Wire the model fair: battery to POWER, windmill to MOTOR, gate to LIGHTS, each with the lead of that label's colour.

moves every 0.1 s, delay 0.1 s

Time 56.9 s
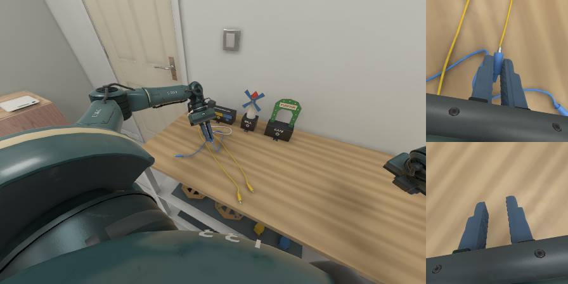C542 R644597307557580519531500405024e617559222 L499605371536582456423500437011e428547341 E540542

L514499509500481500500
L514499509500481500500
L514500509500481500500e498496500
L514500509500481500500
L514500509500482500500
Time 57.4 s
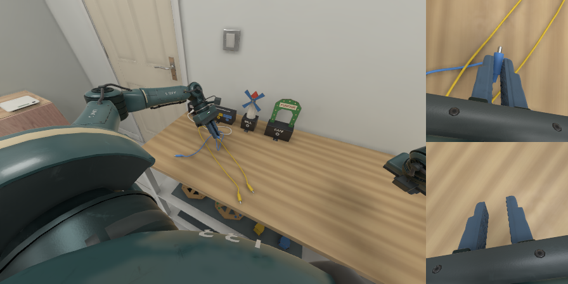C542 R644598307557580519531500405024e617559222 L506606375548582470447499415011e426547340 E540542

L515500509500482500500
L515500509500481500500
L515500510501481500500
L514500510501481500500
L515501509500481499500
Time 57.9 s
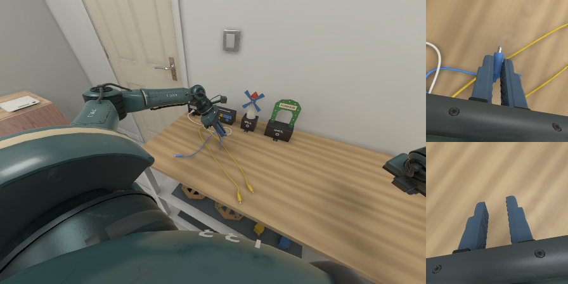C542 R644598307557580519531500405024e617559222 L514606380555583489480500402011e426546340 E540542

L514501509500482499500
L514501510500481500500
L515501510500481500500
L515502510500481500500
L514502509500481500500
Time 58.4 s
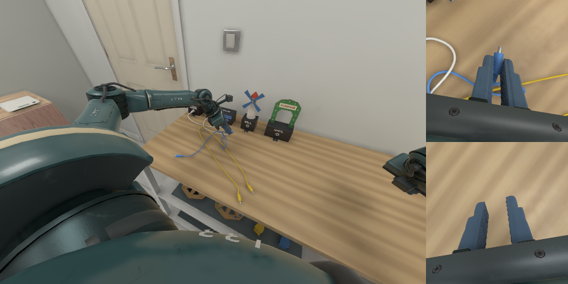C542 R644598307557580519531500405024e617559222 L522607386556582508515500401011e429546342 E540542

L513502509500481500500
L514502509500481500500e514494506
L514502510500481500500e516495506
L514502510499481500500
L513504510499481500500
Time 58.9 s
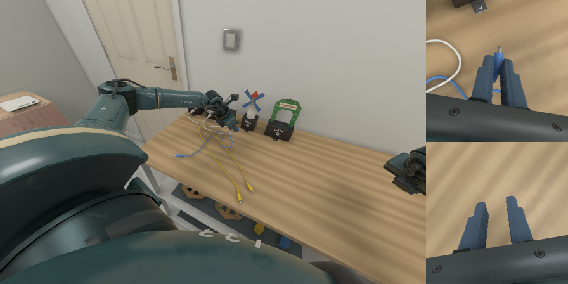C542 R644597307557580519531500405024e617559222 L529607391550583527548500412011e437544345 E540542

L513505510500480500500
L513504510500480500500
L513505510500481500500
L513506510500481499500
L512507510500482499500
